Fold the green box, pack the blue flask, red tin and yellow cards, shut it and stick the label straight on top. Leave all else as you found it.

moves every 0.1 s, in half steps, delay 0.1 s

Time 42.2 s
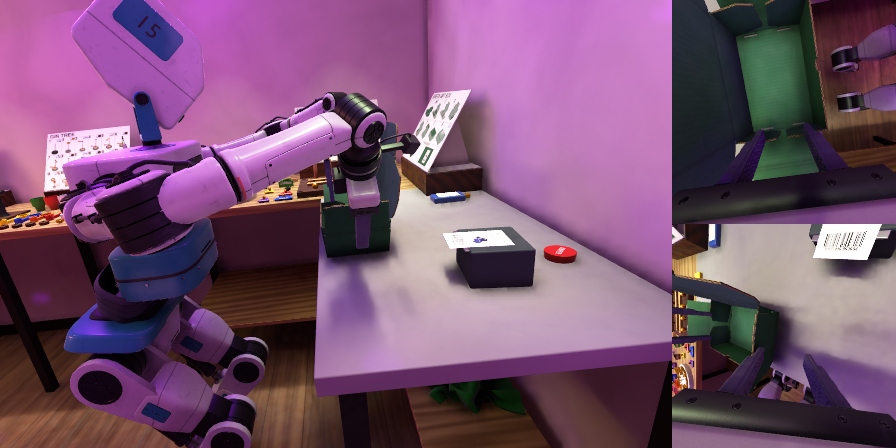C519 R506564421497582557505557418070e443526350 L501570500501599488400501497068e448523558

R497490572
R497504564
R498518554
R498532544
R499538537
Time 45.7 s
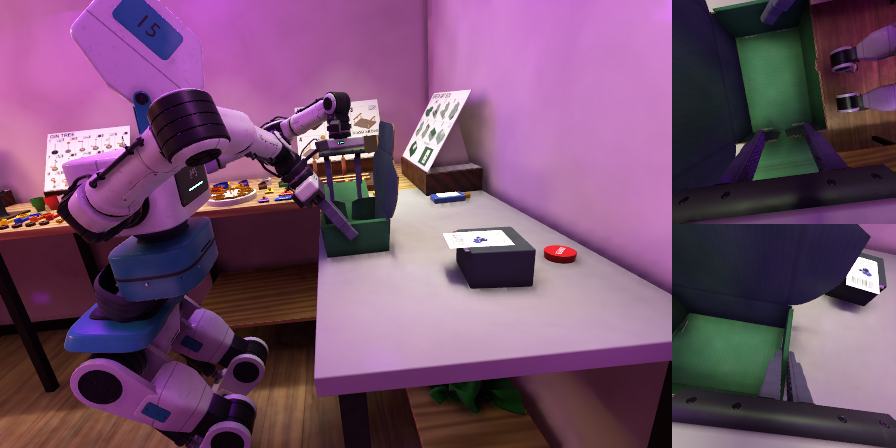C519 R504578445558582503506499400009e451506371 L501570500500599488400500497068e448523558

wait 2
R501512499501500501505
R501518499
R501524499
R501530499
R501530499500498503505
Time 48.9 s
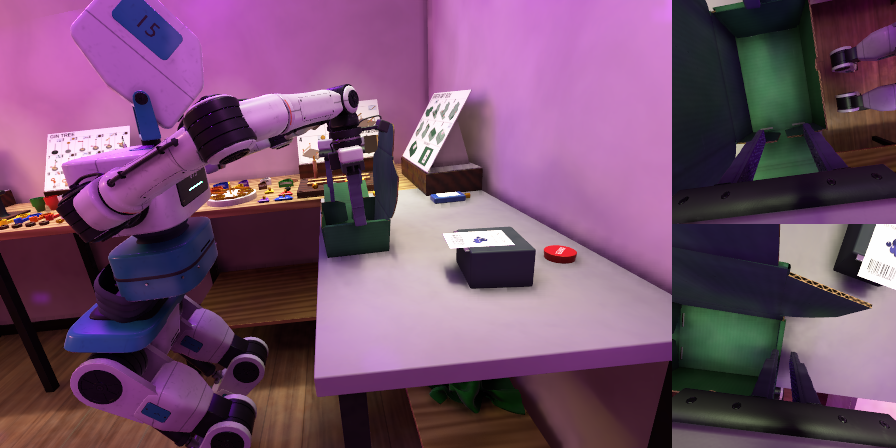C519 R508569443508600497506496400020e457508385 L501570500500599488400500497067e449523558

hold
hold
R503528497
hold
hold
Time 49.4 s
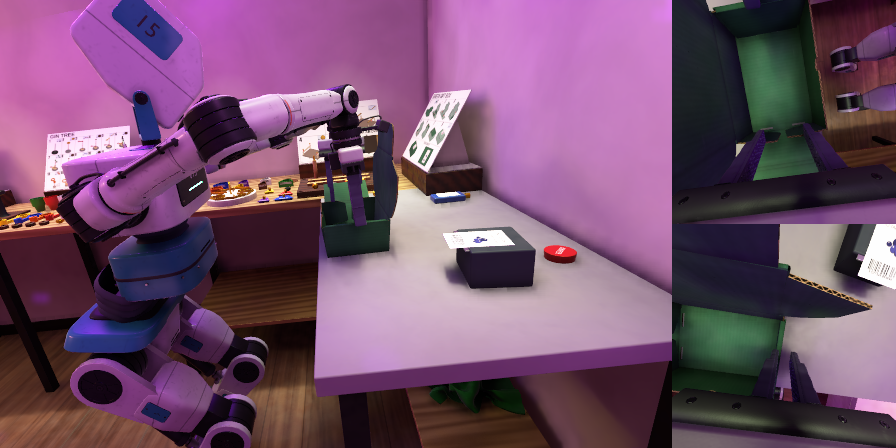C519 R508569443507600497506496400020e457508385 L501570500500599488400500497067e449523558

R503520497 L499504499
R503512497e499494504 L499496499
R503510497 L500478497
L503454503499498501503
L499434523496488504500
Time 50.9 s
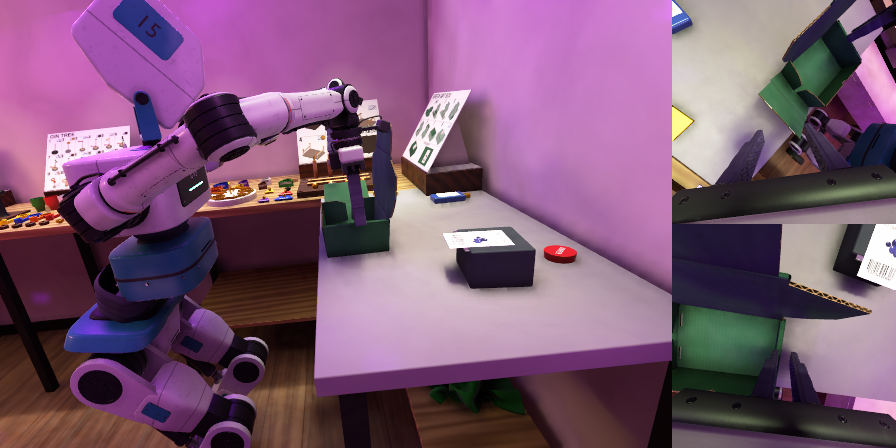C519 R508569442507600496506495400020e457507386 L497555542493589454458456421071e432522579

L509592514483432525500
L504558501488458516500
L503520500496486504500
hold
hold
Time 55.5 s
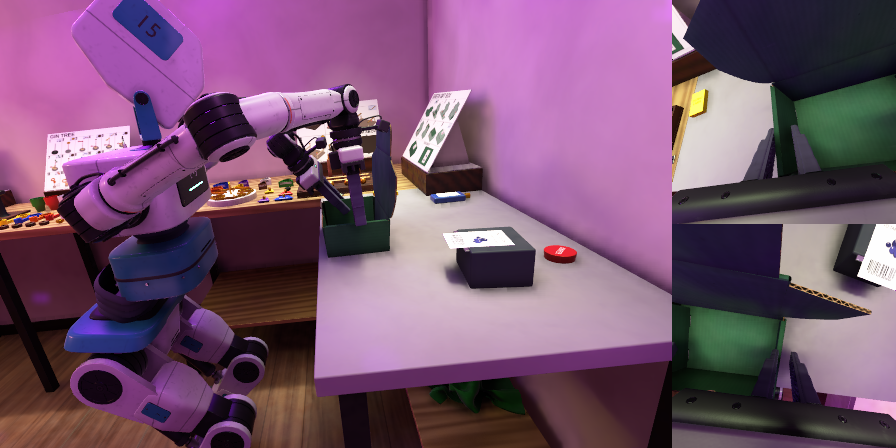C519 R508569443507600496506495400021e457507386 L500577501557579522505524403025e443506556

L500508500480500501500
L501508499480500501500
L501508499480498501500
L501506499484498500500
L501506499
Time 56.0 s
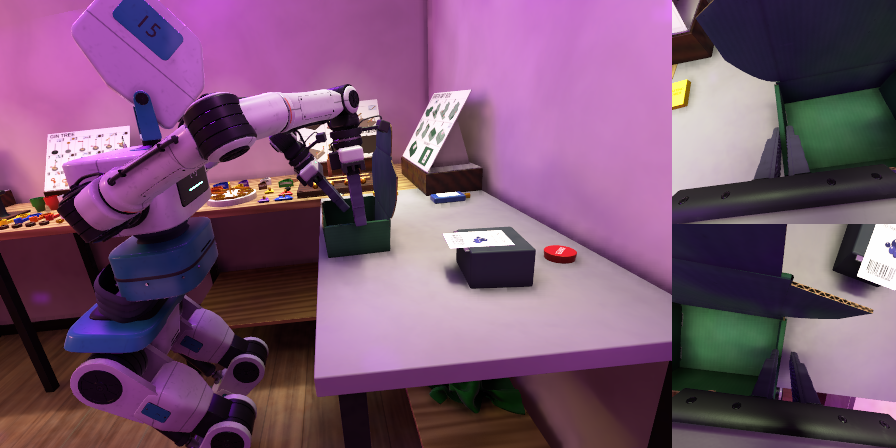C519 R508569443507600496506495400020e457507386 L500577501557582505505503400009e438510568

hold
hold
R501504499 L501514499499500501505
R500498506500500500500 L500520500
R499478537508500499500 L500526500
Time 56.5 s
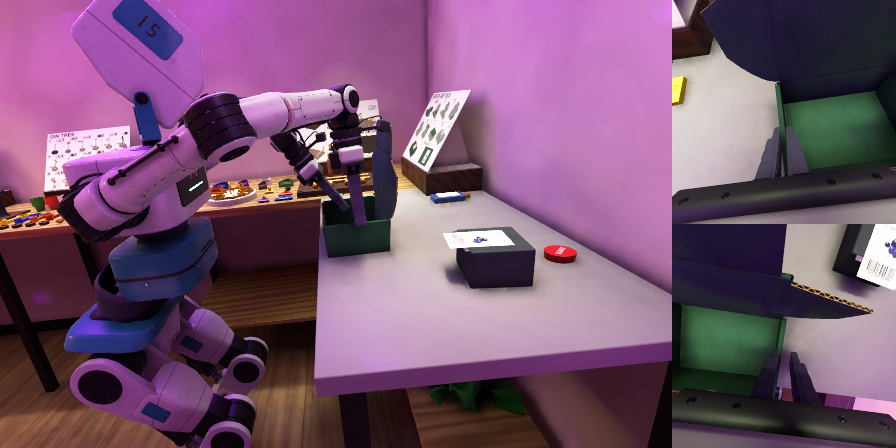C519 R508569443507600495506495400020e457507386 L500577501558582503506500400009e437511569

R500460572517502499500 L500532500e504506498
R500466594520502499500 L500536500
R501482602521500500500 L500528500500500503505
R501494605521500500500
R498500605521500500500 L501520501
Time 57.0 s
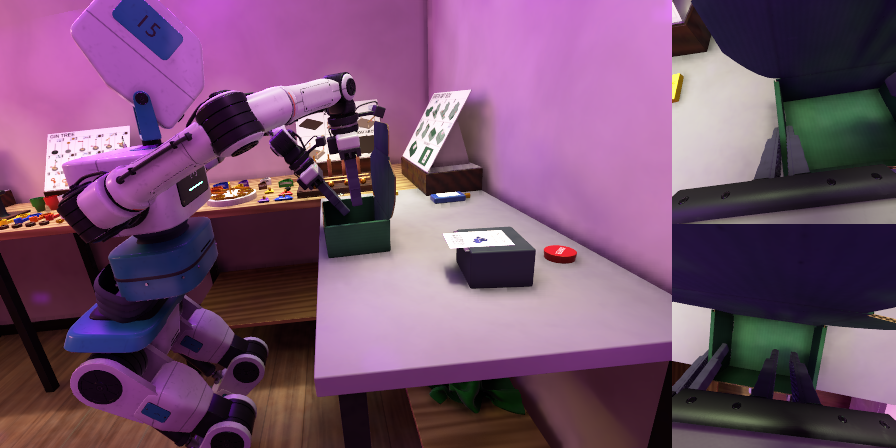C519 R507562467508599513505513401020e459507398 L500580501558582504506500400010e438512568

R498504605523500499500
R498512605523500499500e506512545
R501522602523500499500
R500532591520500499500
R501534554514500499500
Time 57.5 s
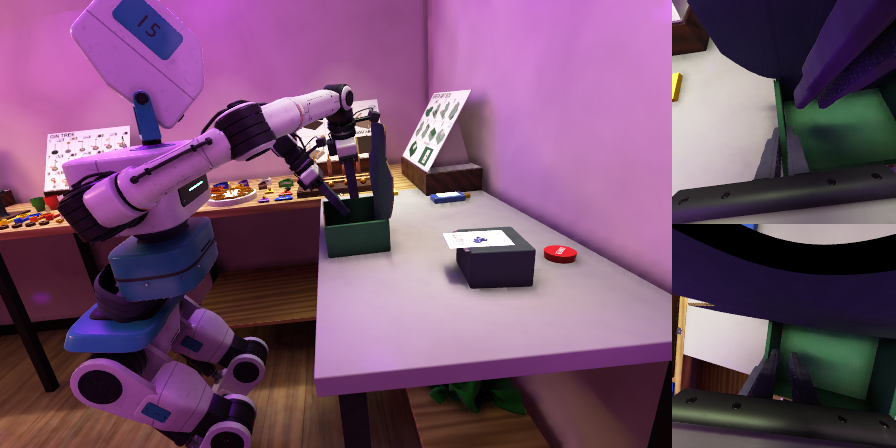C519 R506565493508595531505530405020e460511408 L500581501558581503506500400010e438512568

R503528518
R504526498
R501526499
R501526499
R501532499
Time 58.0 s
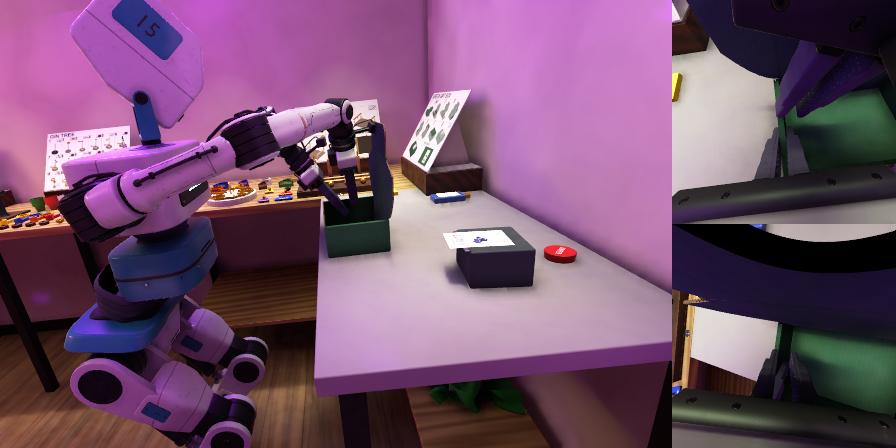C519 R506570497509593536505536407021e462515409 L500581501558581503506500400010e438512568

hold
hold
R501504499 L500506500500500503490
R501478493493500499540 L500500497
R495452466491504498540 L500498497
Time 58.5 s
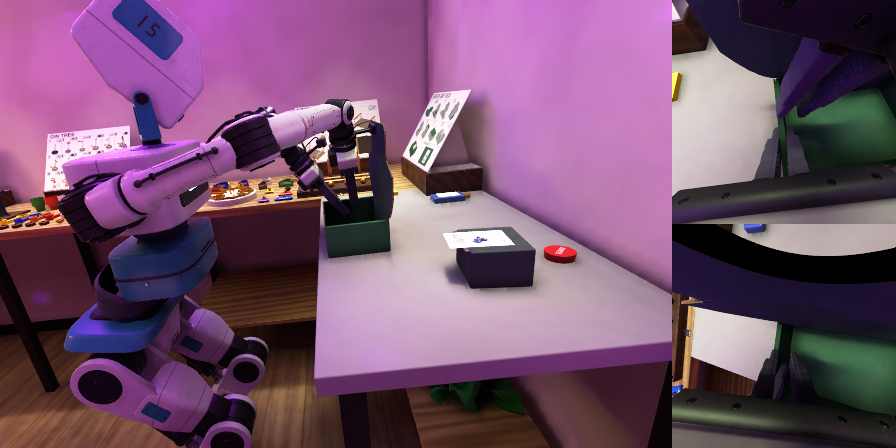C519 R506570497508593536505535407020e462516409 L500581501558582503506500400009e438512568

R487436433493506496540 L499496499
R484444409491508495540 L500486500
R484456400491508495538 L499478499
R485462399491508495500e474466418 L481482491
R487464397491508495500e470468423 L462492485
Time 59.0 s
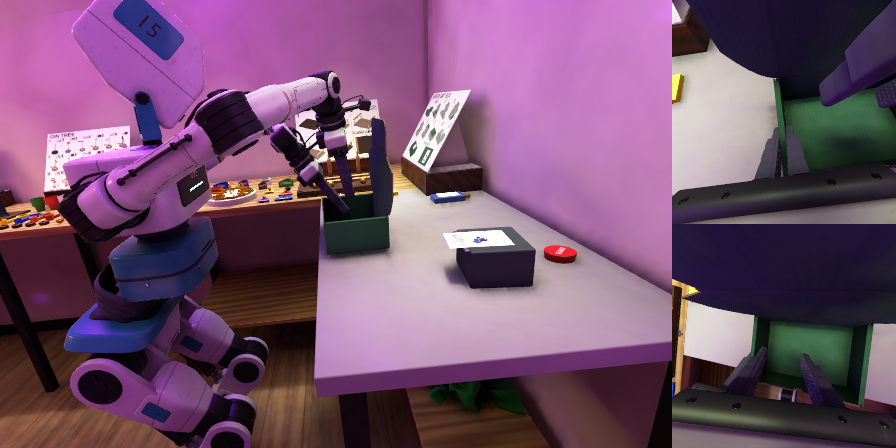C519 R503555473516595528500528404066e456504390 L498578500557582503506500400009e438510568

R488464399493508496500e469476427 L454498483500502500500
R492464397491508498500 L454498483500502500500
R496464395490508496500 L454500483
R499464395490506496500 L456500483
R503466396491506495500 L474500490
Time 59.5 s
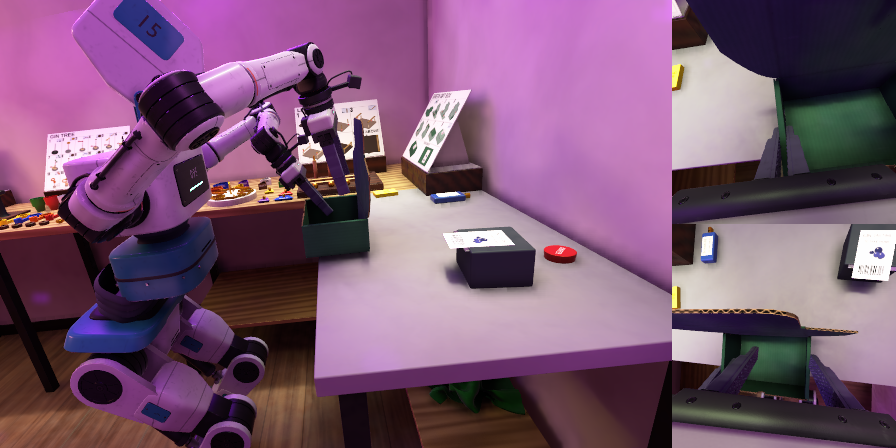C519 R501545445522596519494521402090e447500371 L486577495557582503505500400009e438508566

R509466399491508495500 L493500496
R519468400491508495500e469494462
R531470402491508495500e474494472 Le496494502
R544476405493508496500e488498484
R557484414493508496500
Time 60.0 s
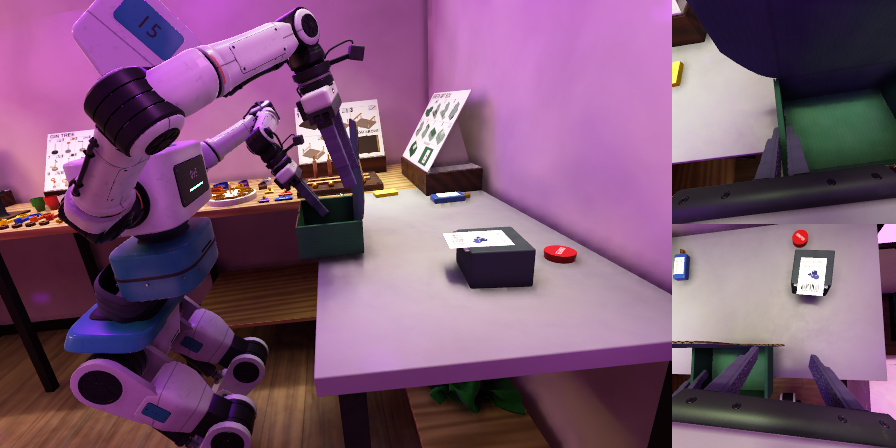C519 R507536418527596511488515402090e440500360 L485577495557582503505500400009e438507566

R576496431491508495500
R590510449490510494500
R597526468490510494500 L500500500
R600536484490508494500
R600546498491508492500
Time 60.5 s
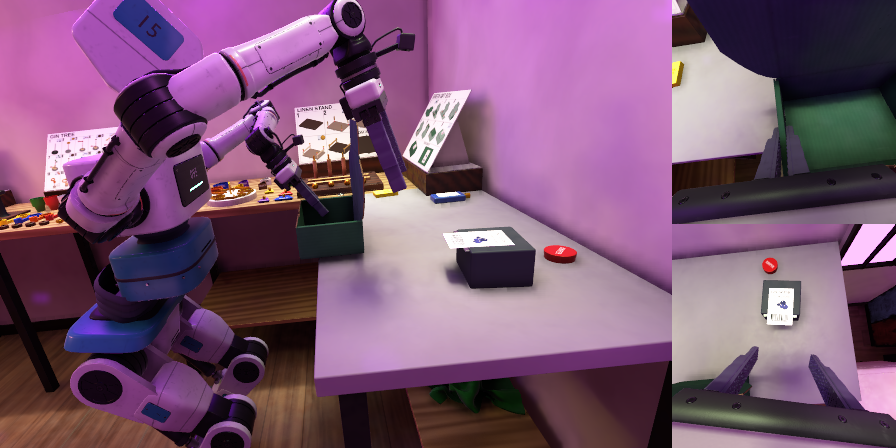C519 R529539405531595502481508402090e446501366 L485577495557582503505500400009e438507566

R597554508491508492500
R593562515492508491500
R586564520492508491500
R568556517494506492500
R549546517494504495500
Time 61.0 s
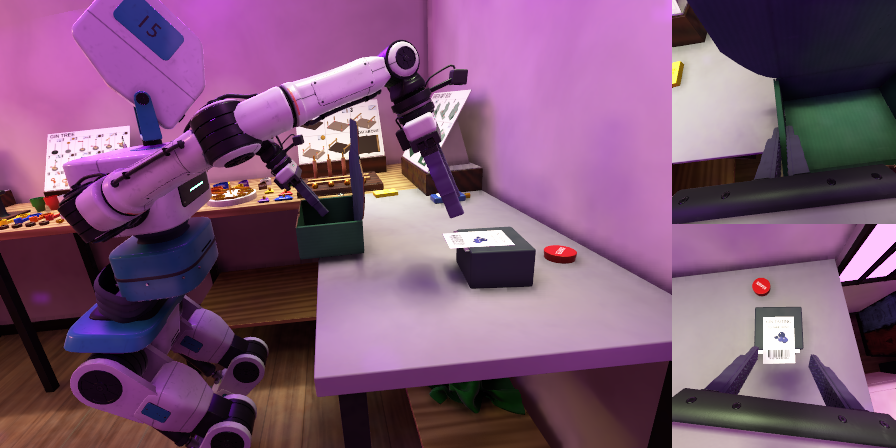C519 R553554407536593493474503403090e458509387 L485577495557582503505500400009e438507565

R542540513496504496500
R536536513496504496500
R520522510
hold
hold
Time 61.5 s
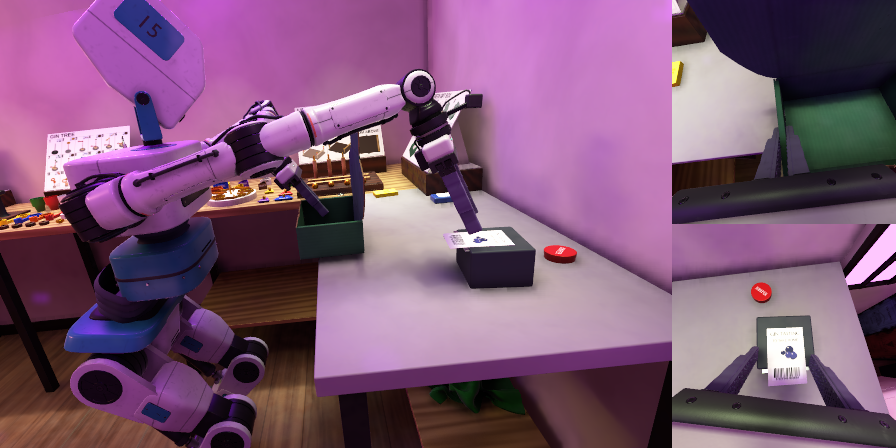C519 R561563410538592489472500404090e463518406 L485577495557582503505500400009e438507566

hold
L500498500
R500490500e500490506 L500490500e499492504
R500474500e500474506 L500474500e499476504
R500456500e499464510 L500458500e497462503
R500452500e500462516 L499450499e496458504
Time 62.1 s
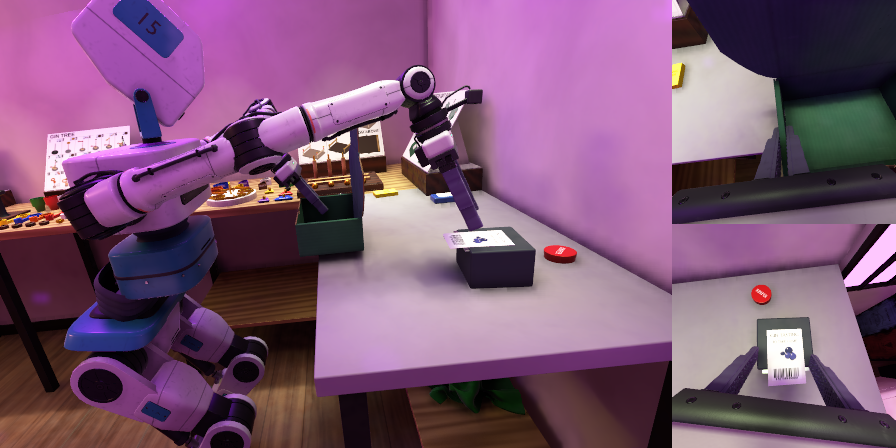C519 R561560410538592489472500404090e463515406 L485574495557582503505500400009e437504566

R500458500e499460510 L500454500e497458503
R500458500e500460503 L500456500e497458503
R500458500e500460500 L500458500499502499500e499460501
R500462500e501458496 L500460500e500460503
R501470499e502458483 L500470500e504462498
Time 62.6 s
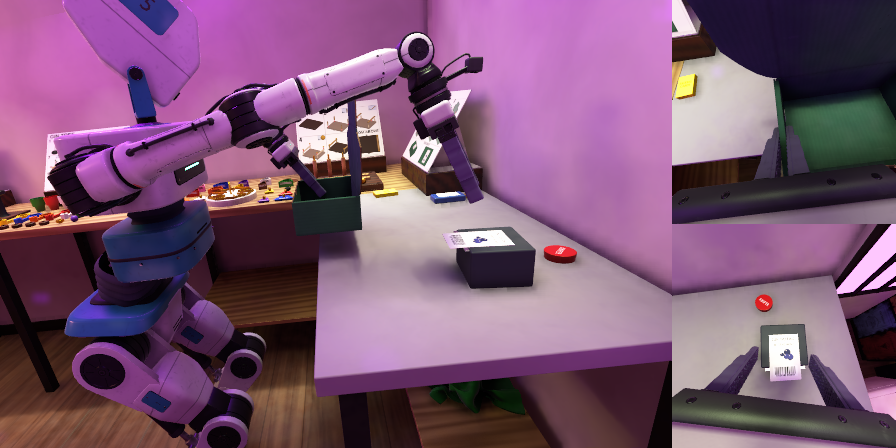C519 R561547410538592489472500404090e463504408 L485562495557582503505500400009e437492566

R500484500e503474484 L499486499
R500496500e500492494
Re500498500 L500500500
hold
hold
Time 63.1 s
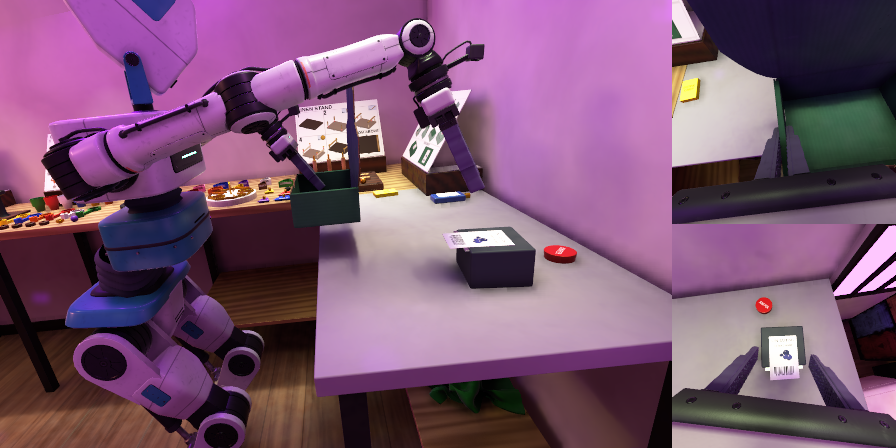C519 R561544410538592489471500404090e463499406 L485558495557582502504500400009e437488566

hold
B506500500
B518500501
B533500502
B545500502
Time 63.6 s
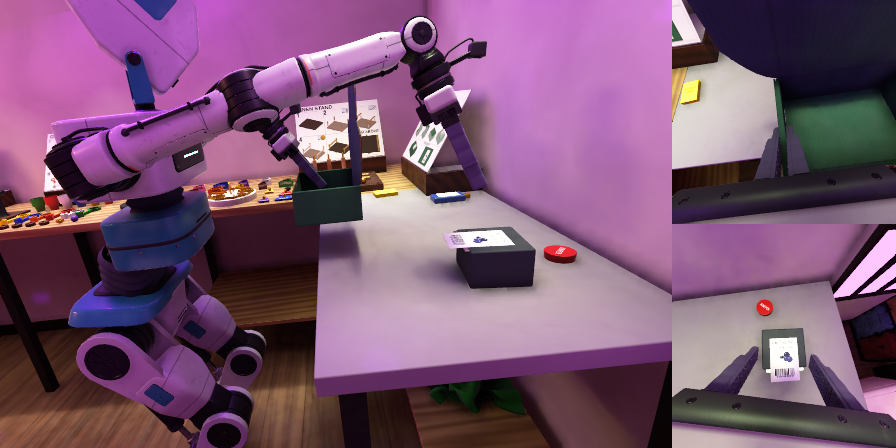C519 R564543410539592489472500404090e466498406 L487557495558582502504500400009e441487566

B554500503
B558500503
B558500503
B554500503
B546500502
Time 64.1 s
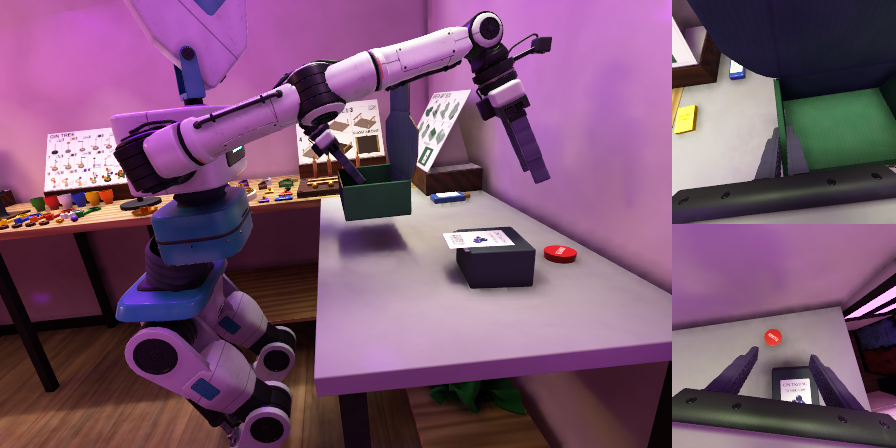C519 R594543414538592489473500404090e495498409 L517558498557582503505500400009e468487569

B534500502
B520500501
hold
hold
hold
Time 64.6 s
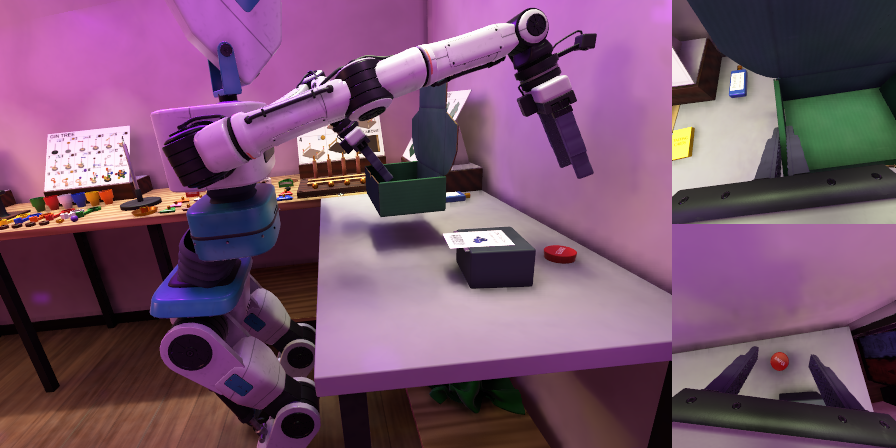C519 R610544416538592489473500404090e512498411 L533558500557582503506500400009e484487570

hold
hold
hold
hold
L500528500
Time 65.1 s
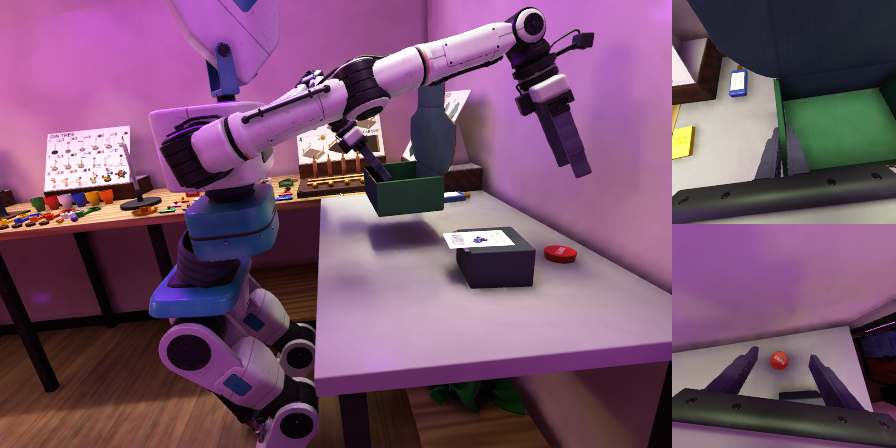C519 R609543416538592489473500404090e511498411 L532558500557582503506500400009e483487570

L500556500
L500568500
L500566500
L500564500e518530489
L499560499
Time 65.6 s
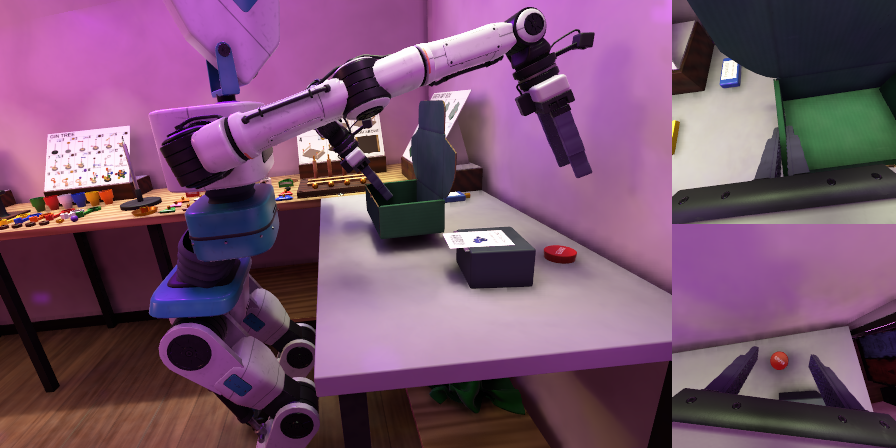C519 R610543416538592489473500404090e511498410 L532573500557582503506500400009e488495569

L499542499
L500520500500500500517
L500506500
L500502500
hold
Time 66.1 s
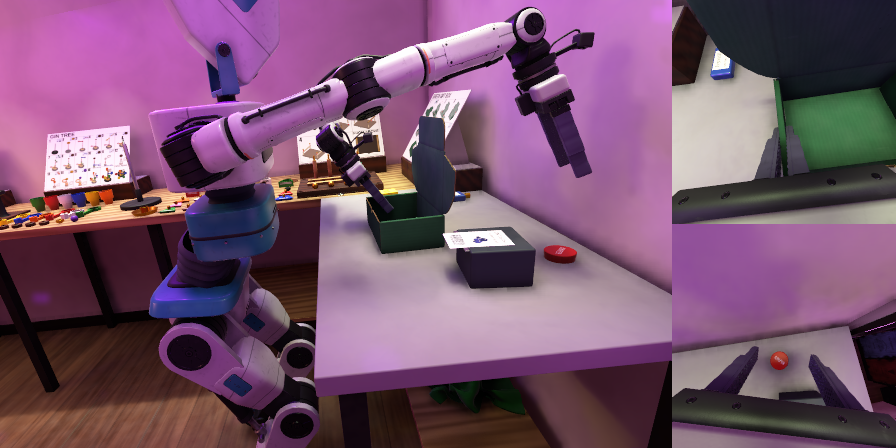C519 R609543416538592489473500404090e511498410 L532581500557582503506500400009e491499568

hold
hold
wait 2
L500476500
L500452500
L499444501
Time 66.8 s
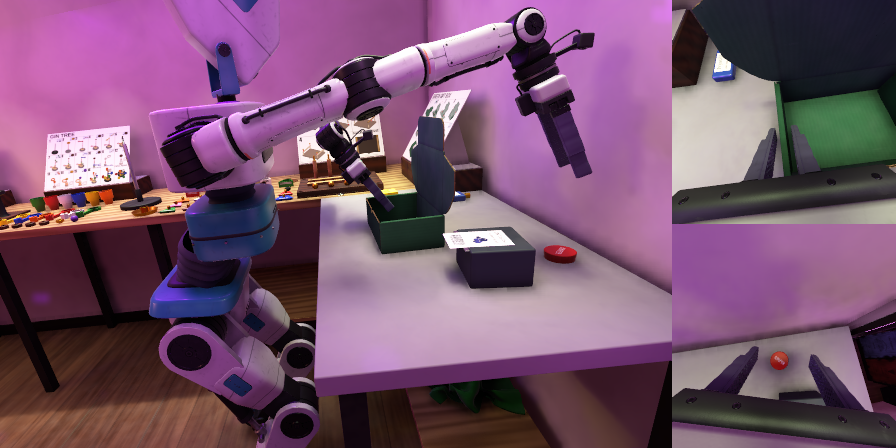C519 R610543416538592489473500404090e511498410 L532577500557582503506500400026e490498568

L500444506e478466513
L508446534e461472535
L515450564500500500540e442488563
L522462584500500503540e434506572
L530476590499500507540e433514567
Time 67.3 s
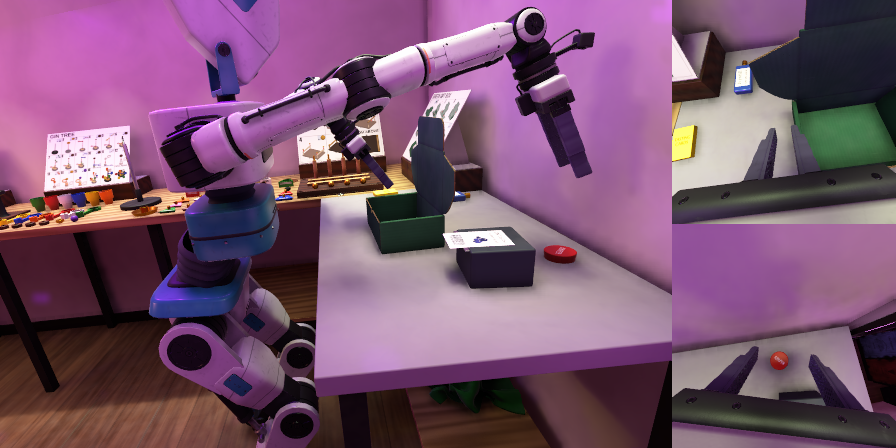C519 R609543416538592489473500404090e511498410 L534563509557582503506500400027e480492576

L538484590499500513540
L545488588500500516530
L556492582501500517500
L567496572501502517500
L581500553500502516500
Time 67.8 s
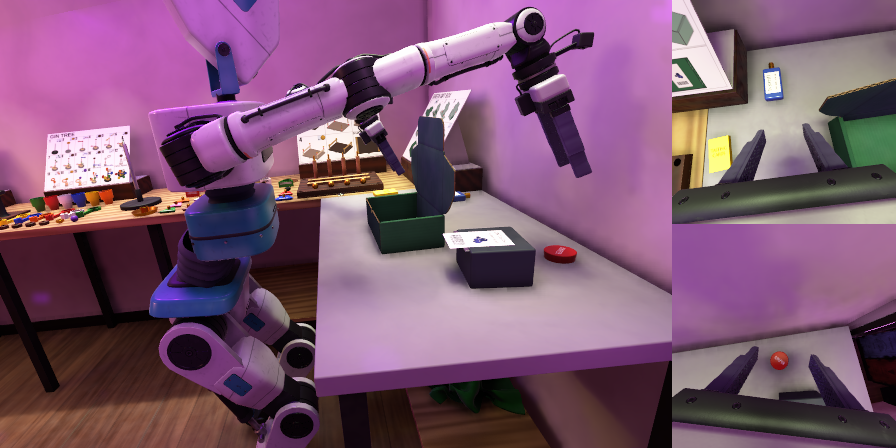C519 R609543416539592489473500404090e511498410 L547559533545589502505500400076e468496589

L591504533500500516500e555494455
L597510511501500517500e574494434
L597514495502500515500e584504420
L591522487501500514500e582516413
L584530486499502513500e576526407
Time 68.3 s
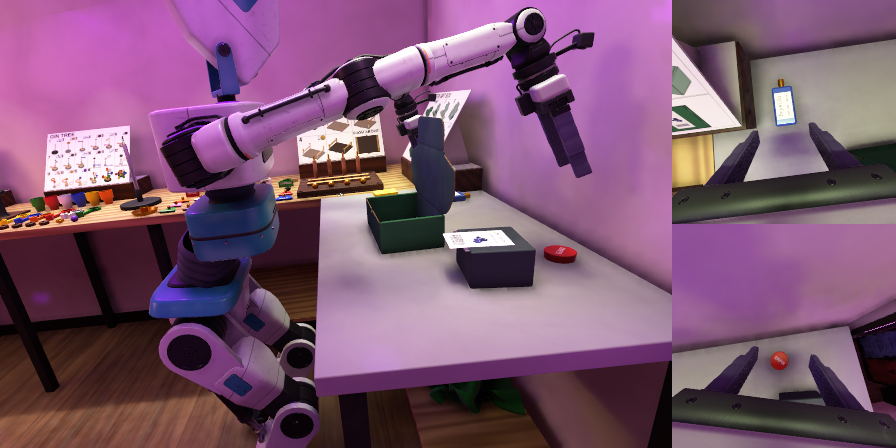C519 R610543416539592489473500404090e511498410 L574562538528596501505499400088e488498570

L569546491499502513500
L552562498502500513500
L534558504502500510500
L516532503
L504508501
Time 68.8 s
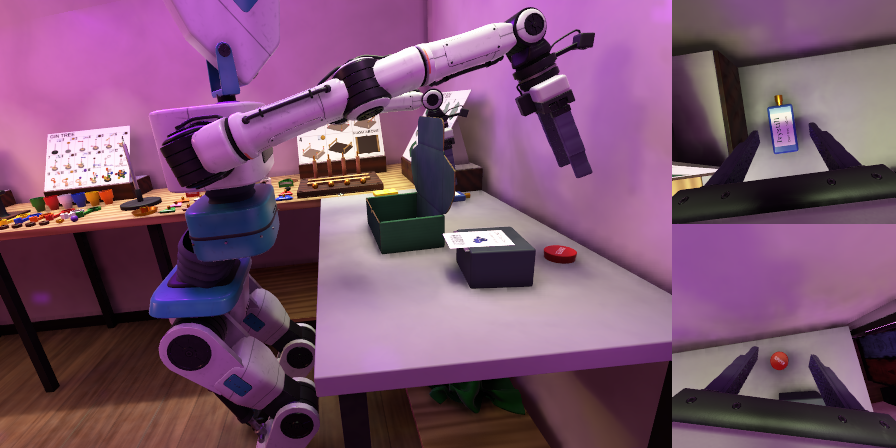C519 R610543416538592489473500404090e511498410 L586574537517599500504499400088e500508552

hold
hold
L500536500
L500568503
L500564503
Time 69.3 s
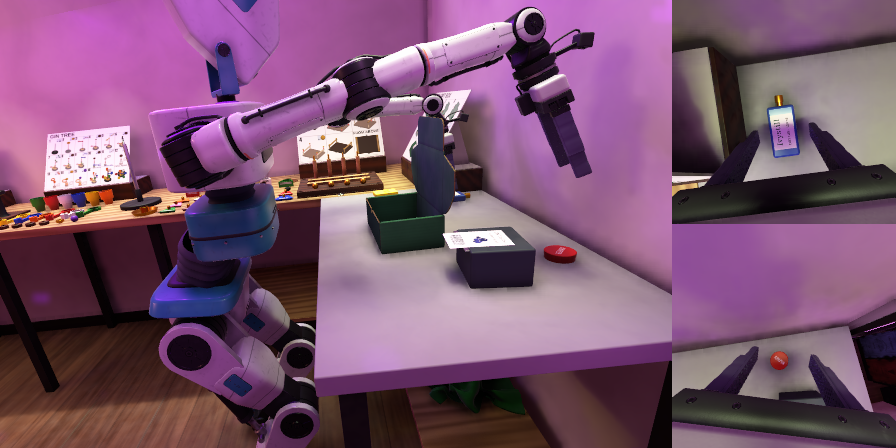C519 R609543416538592489473500404090e511498410 L586580537518598500504500400088e500510552

L501538501
L501522499
L500514500
hold
L500502500
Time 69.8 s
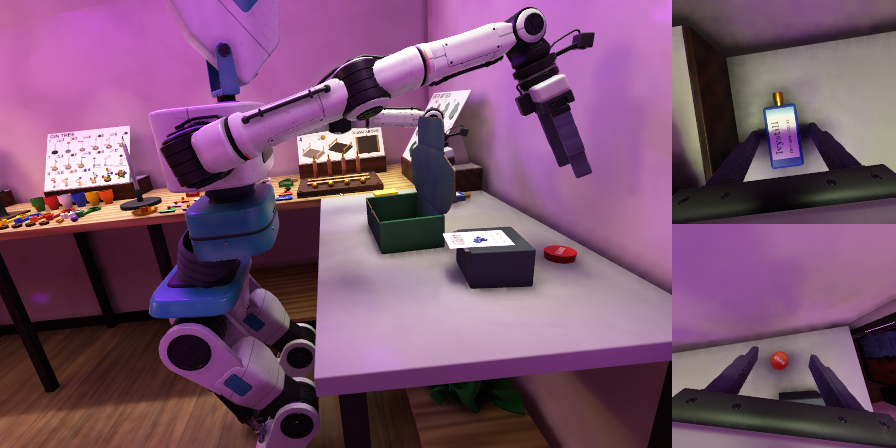C519 R610543416538592489473500404090e511498410 L587588538518598500504500400088e501515552

hold
L500500500500500500460
L500500500500500500460
L500500500500500500460
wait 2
L500500500500500500460
L500500500500500500460
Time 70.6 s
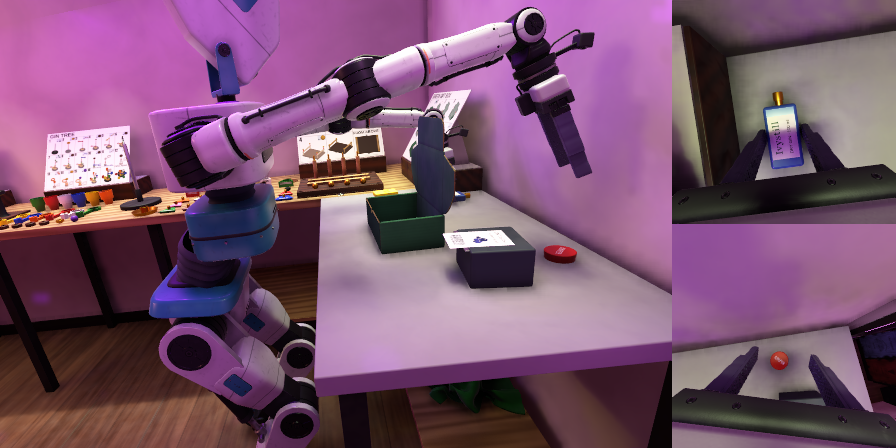C519 R610543416538592489473500404090e511498410 L587589538518598500504500400056e501515552

L500500500500500500490
L500500500500500500490
L500500500500500500490
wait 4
L500486500
L499468499
L489436498e494458513
L476410497e482438527
L461398495
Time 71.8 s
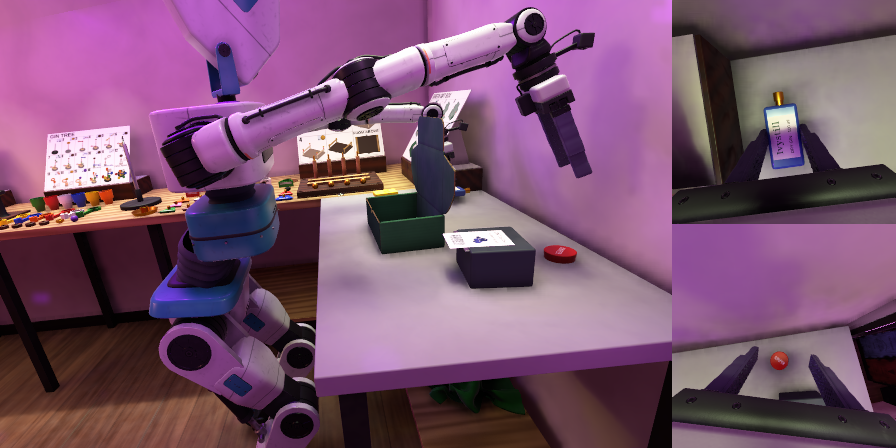C519 R610543416538592489473500404090e511498410 L586582537518598501504500400056e500511553

L450404493
L444410491
L438414488
L434418484
L431422482500498503500e462456528
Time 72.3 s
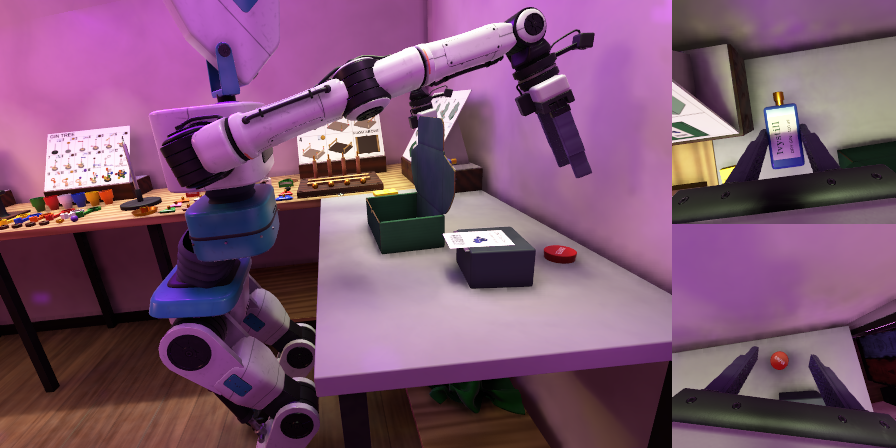C519 R610543416538592489473500404090e511498411 L572556536519598501504500400056e491496565

L426428475e462454522
L422434471
L421442462
L419452453
L420466440499500501500
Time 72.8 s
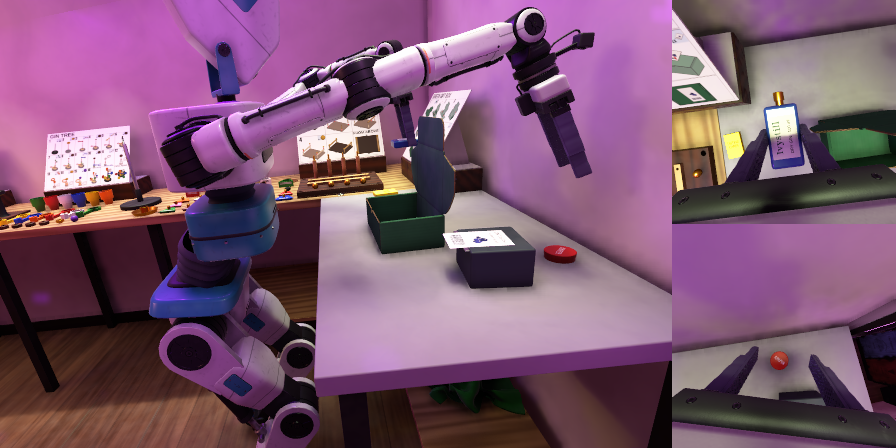C519 R609543416538592489473500404090e511498410 L550536527519598501505500400056e479484573

L425482431e486474495
L434500421e497476482
L445516411e514482469
L460530406e526488459
L473540407499500501500e532492448
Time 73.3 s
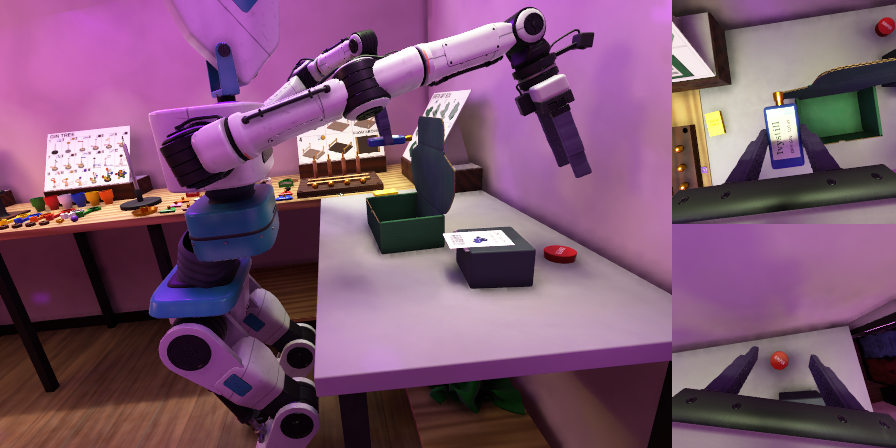C519 R609543416538592489473500404090e511498410 L533534509519598501505500400056e478479569

L484546406e537496440
L494548407
L501550408
L507552410
L511552411499498499500
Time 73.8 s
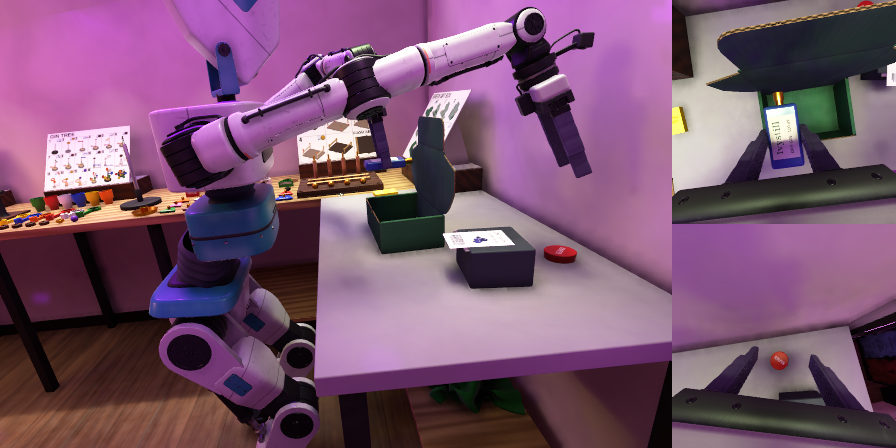C519 R610543416538592489473500404090e511498410 L529547483518598501505500400056e489479552

L516554413e530518417
L520560419e528524420
L520560429e524532430
L513538458e514522459
hold
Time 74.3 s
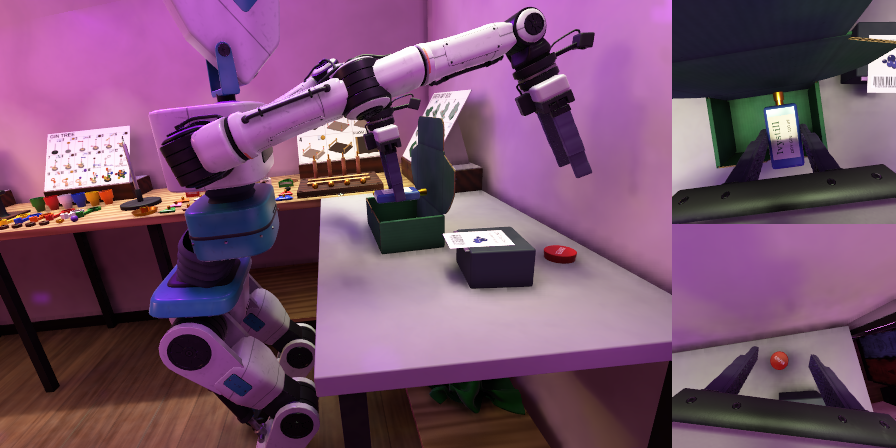C519 R610543416539592489473500404090e511498410 L533563461517598502507500400056e498485530

L501498501
hold
L503504500
L504534498
L507566498
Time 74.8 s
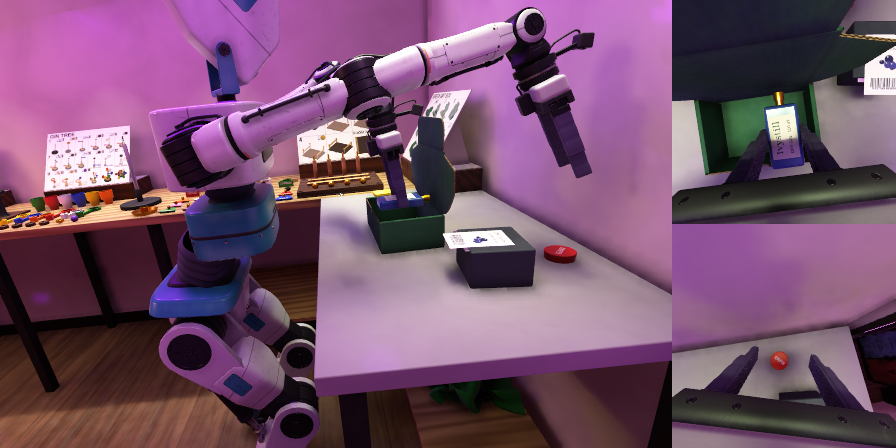C519 R610543416538592489473500404090e511498410 L534565459518598501506500400056e498487529

L507576498
L503570500e511530491
L499554499e507520493
L499540499e505516494
L500526500
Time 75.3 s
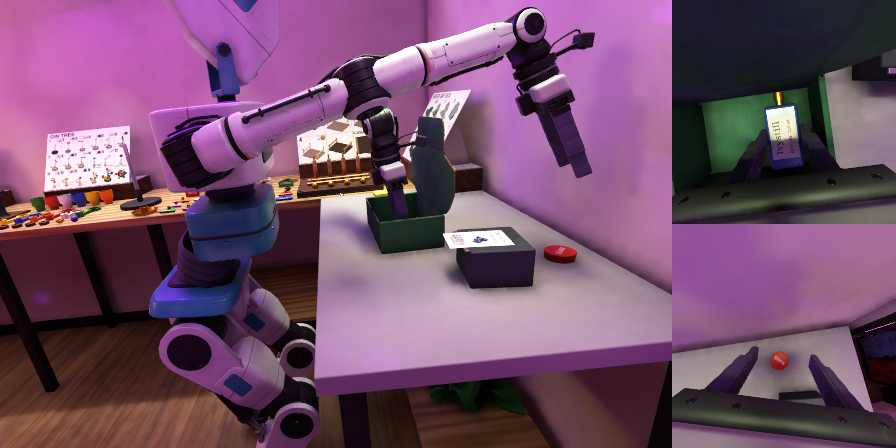C519 R610543416538592489473500404090e511498410 L535583459518598501506500400056e502495527

L500518500500500500510
L499510501500500500507
hold
hold
hold
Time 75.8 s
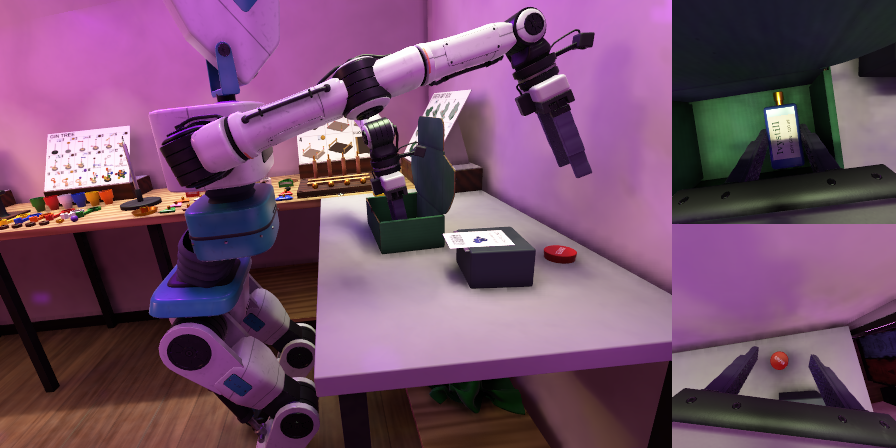C519 R610543416538592489473500404090e511498410 L535588459518598501506500400056e502497526

hold
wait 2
L500478500
L500454500
L500432500
L499420504
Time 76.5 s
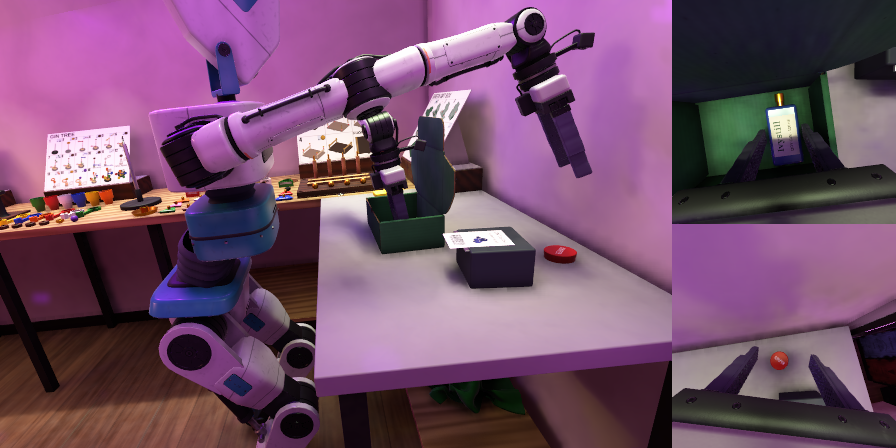C519 R610543416538592489473500404090e511498410 L535583459518598501506500400063e502495527

L492424533e481456537
L484438566500500500540e476458567
L480460589500500500540e474472587
L478476601501498501540e470482594
L477484605500492503540e465488594
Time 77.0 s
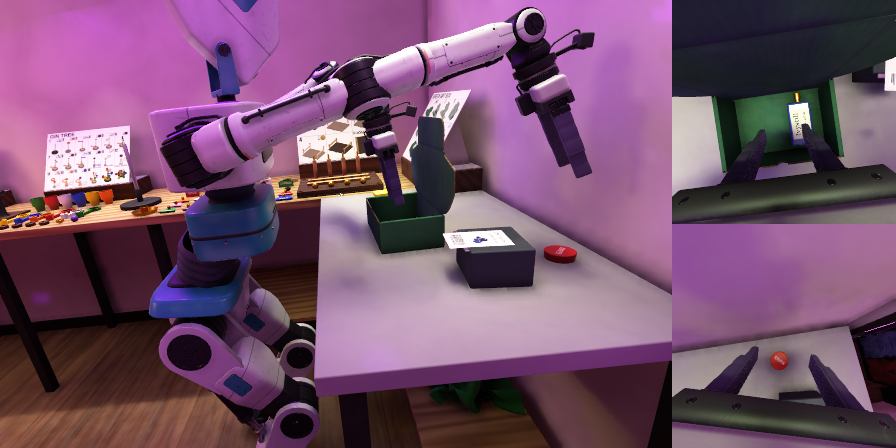C519 R609543416538592489473500404090e511498410 L532565471519598500506499400063e496485541

L475488604500484503540e459494592
L477492605499474504540e456498586
L475492606498464506500e451500582
L475492606498458506500e445504580
R500504500 L475492604497458503500e442508574
